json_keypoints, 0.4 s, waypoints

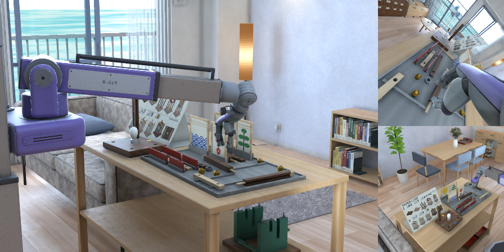R 676 -103 907, 3 1 -100, 3 100 1, 30, tips 15 25 122, 24 70 123, 6 70 123, -8 31 78, -18 32 70. Base. Camera -514 -1709 1399, 53 82 -21, 84 -54 -1
{"arm": {"points": [673.2, -104.7, 1027.3, 675.6, -128.3, 907.1, 677.2, -78.6, 907.7], "thumb": [15.1, 25.3, 121.6], "index": [23.6, 70.2, 122.9], "middle": [6.4, 69.8, 122.5], "ring": [-8.4, 31.4, 77.8], "little": [-18.3, 32.0, 70.2]}, "base": [0.0, 0.0, 0.000]}

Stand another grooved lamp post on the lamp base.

{"arm": {"points": [683.0, -249.0, 960.7, 682.2, -273.3, 840.6, 684.6, -223.5, 840.8], "thumb": [15.3, 25.3, 121.4], "index": [23.6, 70.2, 122.6], "middle": [6.5, 69.8, 122.5], "ring": [-8.4, 31.3, 77.4], "little": [-18.2, 32.2, 71.1]}, "base": [0.1, -0.1, 0.000]}
